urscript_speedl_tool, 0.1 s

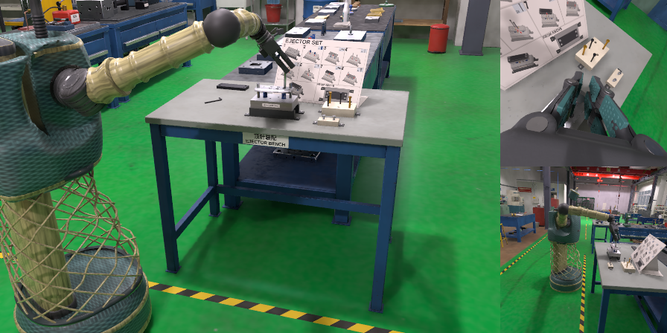R 143 491 2024, 63 77 9, 14 0 -99, 14. Base. Camera 706, -1 42 91, 100 3 0

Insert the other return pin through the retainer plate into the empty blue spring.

speedl(in_tool([-0.010, -0.001, -0.014, 0.00, 0.00, 0.00]), a=5)
rq_move(255)
set_base([0.000, 0.000, 0.00])
